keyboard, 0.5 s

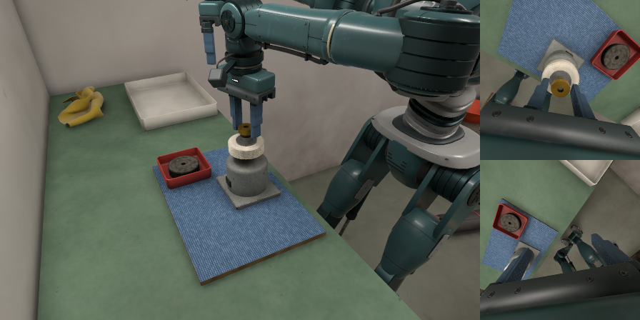R -55 233 830, 1 100 0, 33 -1 94, 110. L 3 318 587, 1 100 1, -70 0 71, 41. Base. Camera 489, -2 56 83, 100 3 0

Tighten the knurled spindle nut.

L> k1 q60
